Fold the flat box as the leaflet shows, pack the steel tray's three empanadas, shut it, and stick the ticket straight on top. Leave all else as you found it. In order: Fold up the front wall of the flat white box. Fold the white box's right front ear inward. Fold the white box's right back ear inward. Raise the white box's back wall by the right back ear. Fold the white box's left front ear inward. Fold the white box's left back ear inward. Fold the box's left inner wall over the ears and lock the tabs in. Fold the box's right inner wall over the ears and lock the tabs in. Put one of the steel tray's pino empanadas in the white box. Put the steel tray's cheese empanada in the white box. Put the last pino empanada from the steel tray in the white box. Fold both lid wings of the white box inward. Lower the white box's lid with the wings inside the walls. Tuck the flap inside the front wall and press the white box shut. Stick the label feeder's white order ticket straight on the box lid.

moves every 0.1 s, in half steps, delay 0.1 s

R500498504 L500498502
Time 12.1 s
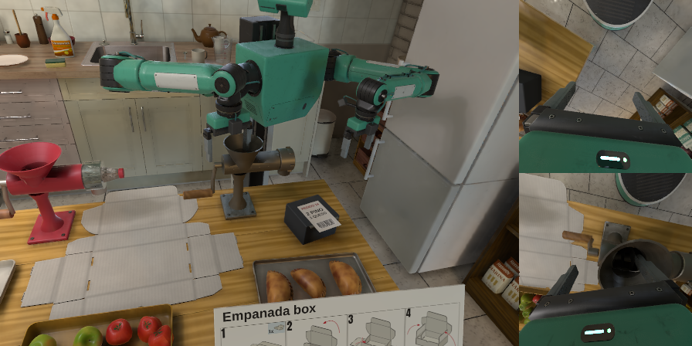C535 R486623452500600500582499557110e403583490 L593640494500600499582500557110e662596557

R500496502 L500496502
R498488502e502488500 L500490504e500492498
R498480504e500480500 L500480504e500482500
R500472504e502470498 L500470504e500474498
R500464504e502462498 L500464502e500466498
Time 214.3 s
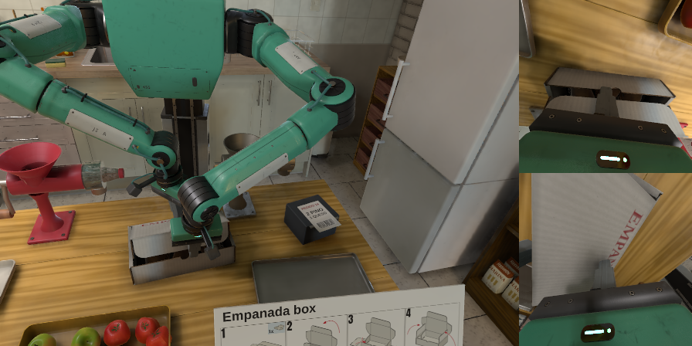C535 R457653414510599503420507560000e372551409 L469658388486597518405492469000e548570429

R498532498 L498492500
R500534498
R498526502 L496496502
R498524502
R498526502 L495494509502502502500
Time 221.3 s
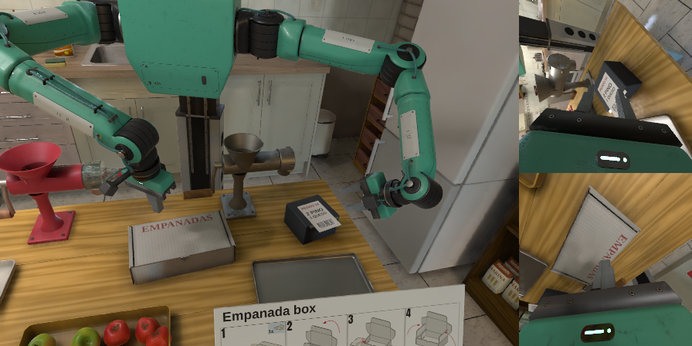C535 R447637404507599515410500544000e361548424 L569641427444561555544579457040e603560480

R511498493500490498500 B494515476
R511500491500492498500 B494515476
R511500491500492500500 B494516475
R511498491500490500500e525502493 B494515476
R511498491500490500500 Le497498492 B493515476
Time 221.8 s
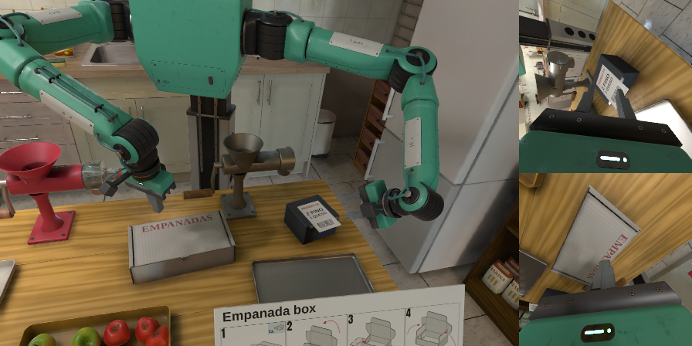C535 R447637404508598516410500544000e364550433 L567640420449561560540579453040e606560469

R509498493498490500500 L498498504 B494515477
R509498493498492500500 B494514478
R509498493500492500500 B495513479
R507500493500492500500 B495512480
R508498495500492500500 B495512482
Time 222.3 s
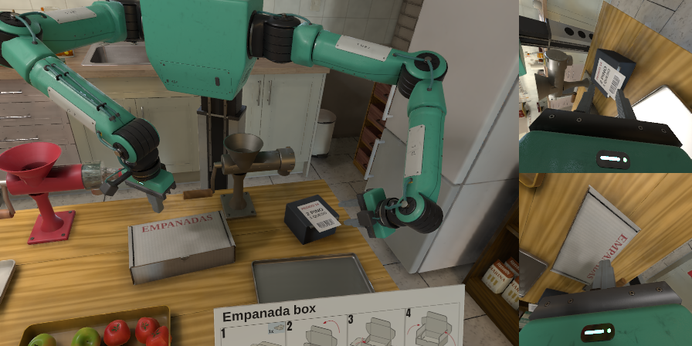C535 R447637404507599515410500544000e368550441 L565641413454561564536579450040e607560458

R508498495500494500500 B495511484
R508498495500494500500 B496510485
R506498497 B497508487
R504498498500496498500 B497507489
R502498498 B497505491
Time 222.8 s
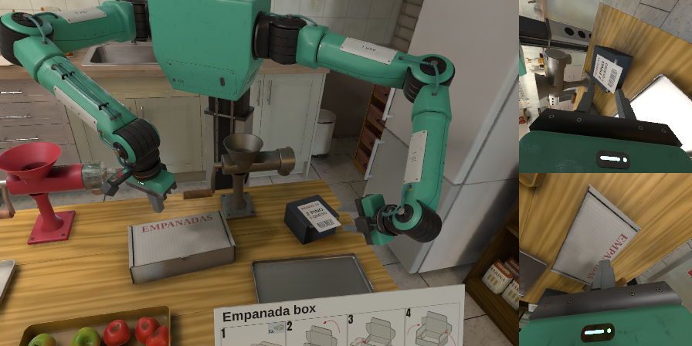C535 R447637404507599516410500544000e372551447 L564641408457561567533579448040e608560451

R502498500498498500500 B498504493
B499502496
R500498502500498500500
hold
hold
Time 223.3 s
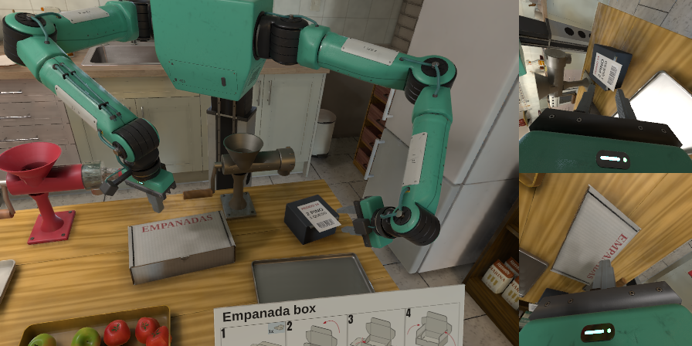C535 R447637404508599515410500544000e372552449 L563641407459561567532579448040e608560448

hold
hold
L499512506504502504500
L497528510511506507500
L495540513517508508500
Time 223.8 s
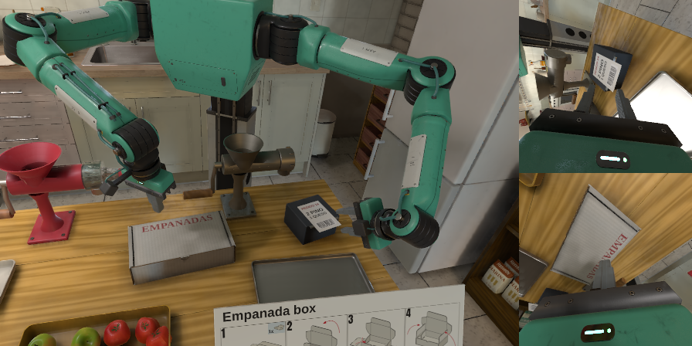C535 R447637404508599515410500544000e372552449 L563643407458559569530581449040e608560447

L497542512519508510503
L497538512515506509500
L499528510511506505500
L499512508
hold
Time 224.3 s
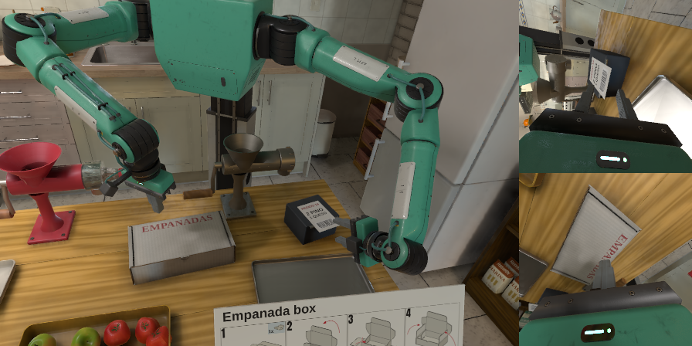C535 R447637404508599515410500544000e372552449 L562653409459546579521589459043e600567438

L498498504500500500500
hold
hold
hold
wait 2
L498494504
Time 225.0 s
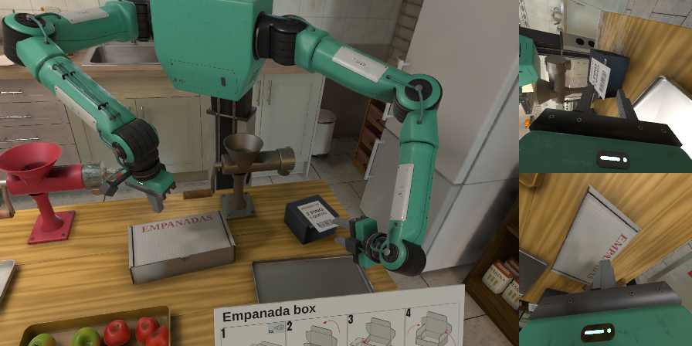C535 R447637404508599515410500544000e372552449 L562653410459545579521589460043e599568438

hold
hold
hold
L493500515
L489504527
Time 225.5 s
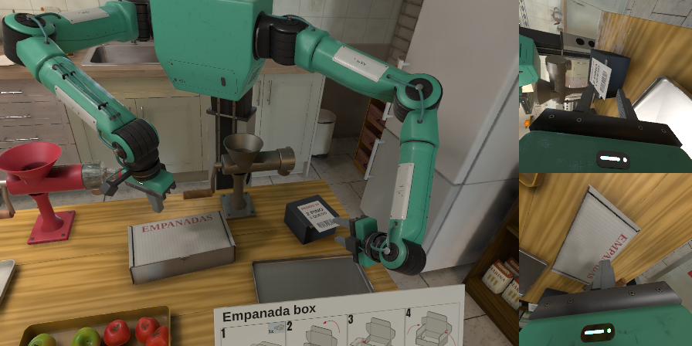C535 R447637404508599515410500544000e372552449 L562652410459546579521589460043e599568438

L485502534
L485498532
L487496527
L488496521500500500479
L493494511
